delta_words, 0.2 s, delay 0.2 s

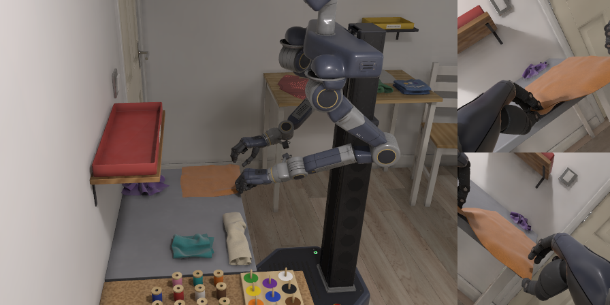R 49 919 1769, -53 83 -17, -79 -56 -24, 34, tips 15 22 124, 23 71 125, 6 71 125, -10 40 66, -21 39 60. L 54 926 1549, -45 87 18, 88 47 -7, 0, tips 17 -50 121, 27 -54 126, 6 -48 122, -10 -43 56, -22 -41 51. Base. Camera 942, 0 44 90, 100 0 0

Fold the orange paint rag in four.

R left 3 down 19 near 1 tipaway 0 close 5t500505499i500498499m500498499r500500499l500500500 L right 0t501484491i494515493m499506497r500500500l500500500 B500500500
